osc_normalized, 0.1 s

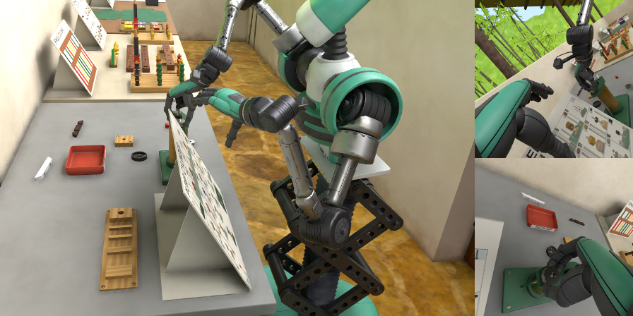R 472 -57 1009, -1 2 -100, 85 -53 -2, 24, tips 14 27 124, 24 66 125, 6 65 124, -10 43 56, -22 41 51. L 410 205 1118, 31 -52 -80, -41 69 -60, 96, tips 15 12 123, 21 -106 124, 4 -106 125, -13 -107 122, -28 -104 102. Base. Camera 578 1174 1536, -20 -86 -46, -98 19 7

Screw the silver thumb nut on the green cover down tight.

[-0.002, 0.002, -0.001, 0.002, 0.001, -0.040, 0.82, 0.000, 0.000, 0.000, -0.002, 0.006, 0.002, 0.000, 0.000, 0.000, 0.000, 0.000, 0.000, 0.000, 0.000, 0.000, 0.000, 0.000, 0.000, 0.000, 0.000, 0.000, -1.00, 0.000, 0.000, 0.000, 0.000, 0.000, 0.000, 0.000, 0.000, 0.000, 0.000, 0.000, 0.000, 0.000, 0.000, 0.000, 0.000, 0.000, 0.000]
